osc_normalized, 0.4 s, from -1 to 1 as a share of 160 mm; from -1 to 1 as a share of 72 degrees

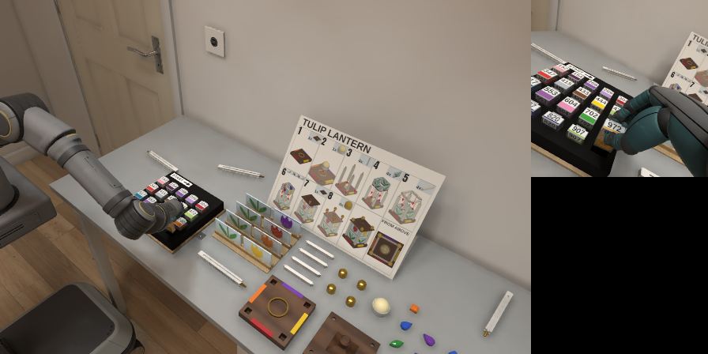R 327 -397 900, 12 37 -92, 99 -4 11, 8, tips 12 28 104, 18 48 106, 3 50 105. Base. Camera -60 -977 1627, 62 44 -65, 61 -79 5

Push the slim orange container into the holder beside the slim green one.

[0.009, 0.000, -0.047, -0.008, 0.052, -0.062, 1.00, 0.000, 0.000, 0.000, 0.000, 0.000, 0.000, 0.000, 0.000, 0.000, 0.000, 0.000, 0.000]
